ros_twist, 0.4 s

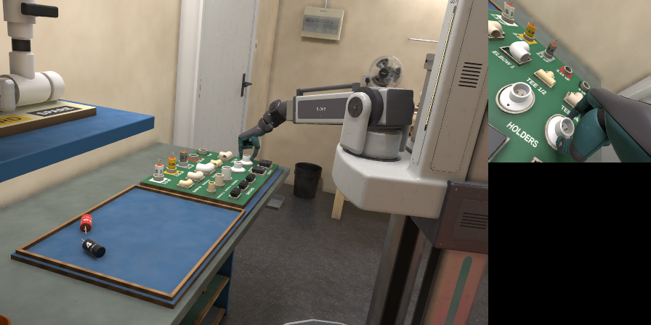R 408 -452 861, -1 0 -100, 97 -25 -1, 13, tips 15 22 122, 16 67 123, 7 34 76, -8 29 68, -18 30 61. Base. Camera 383 1162 1337, 2 -95 -30, -99 -5 11

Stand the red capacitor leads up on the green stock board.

twist: {linear: {x: 0.002, y: 0.002, z: 0.029}, angular: {x: 0.00, y: 0.00, z: -0.01}}
gripper: {position: 0.028}
thumb: {thumb_x: 0.000, thumb_y: -0.018, thumb_z: 0.000}
index: {index_x: 0.000, index_y: 0.030, index_z: 0.001}
middle: {middle_x: -0.001, middle_y: 0.003, middle_z: 0.017}
ring: {ring_x: 0.001, ring_y: 0.004, ring_z: 0.021}
little: {little_x: -0.001, little_y: 0.002, little_z: 0.016}
cmd_vel: {linear: {x: 0.000, y: 0.000}, angular: {z: 0.000}}
